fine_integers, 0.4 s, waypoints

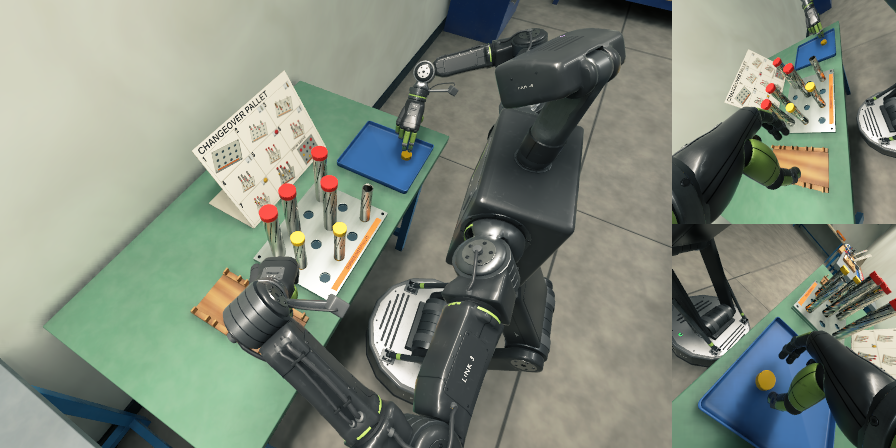R 310 -365 78, 0 0 -100, -3 100 0, 54, tips 15 12 124, 24 81 126, 6 81 125, -10 40 66, -21 39 60. L 352 387 336, 0 0 -100, -42 91 -1, 52, tips 15 -14 124, 24 -80 125, 6 -80 125, -10 -40 66, -22 -39 59. Base. Camera 164 597 977, 23 -51 -83, -92 -40 0
31017,-36550,7790,505,-31390,-28,5359,1486,1227,12409,2354,8085,12557,615,8087,12511,-990,4035,6629,-2117,3868,5985,35230,38653,33647,-6752,30645,-72,5156,1501,-1355,12447,2361,-7992,12518,613,-8030,12505,-958,-4037,6627,-2161,-3925,5950,0,0,0

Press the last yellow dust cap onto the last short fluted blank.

31016,-36523,5666,335,-31417,-23,5363,1435,1220,12413,2352,8102,12558,613,8101,12513,-998,3974,6564,-2091,3864,5980,35245,38654,33643,-6746,30632,-45,5198,1522,-1387,12341,2325,-8000,12468,670,-8061,12561,-958,-4038,6639,-2147,-3933,5946,19,3,-3
